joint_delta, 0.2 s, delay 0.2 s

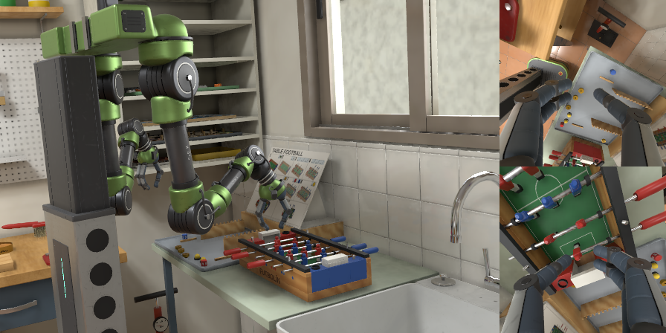R joints -21 1 115 -29 -89 -136, 483 -121 146, -3 1 -100, -87 50 3, 32, tips 0 -25 145, 12 24 147, -12 23 147. L joints 48 -4 140 23 -101 155, 336 441 251, 0 0 -100, 98 20 0, 32, tips 0 25 145, 12 -24 147, -12 -24 147. Torso joints 749. Base. Camera -653 -1521 589, 60 79 -13, 79 -61 -7

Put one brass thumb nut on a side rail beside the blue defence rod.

R432665264413453715499t500500500i500500500m500500500 L501500500501500500499t500500500i500500500m500500500 B500500500
